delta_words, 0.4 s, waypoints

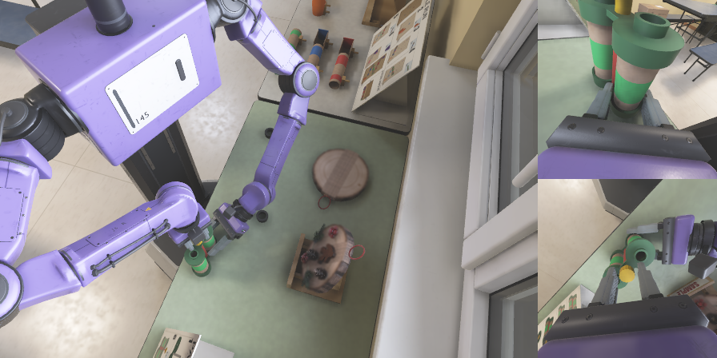R -205 896 329, 1 100 0, 78 -1 63, 36. L -200 1019 360, -72 42 -55, -60 0 80, 51. Base. Camera 1041, -2 87 49, 100 2 0

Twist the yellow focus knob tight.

R away 1 ccw 1 close 16 L right 0 tipaway 0 close 10 B500500500
